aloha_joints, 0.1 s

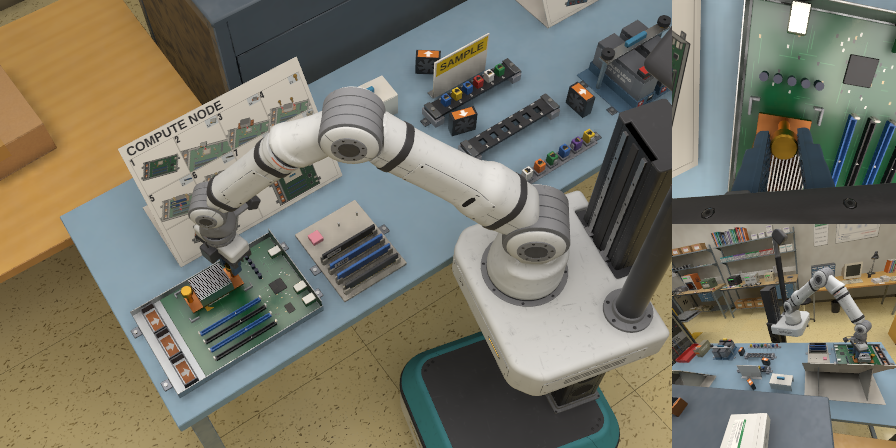R joints 25 46 92 0 42 126, 592 -254 73, 0 0 -100, -48 88 0, 23. Torso joints 585. Base. Camera 578 657 1558, -13 -52 -84, -94 33 -6
[0.443, 0.803, 1.606, -0.004, 0.735, 2.201, 0.21, 0.585, 0.000, 0.000, 0.000]

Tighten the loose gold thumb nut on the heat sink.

[0.442, 0.802, 1.605, -0.001, 0.738, 2.688, 0.15, 0.585, 0.000, 0.000, 0.000]
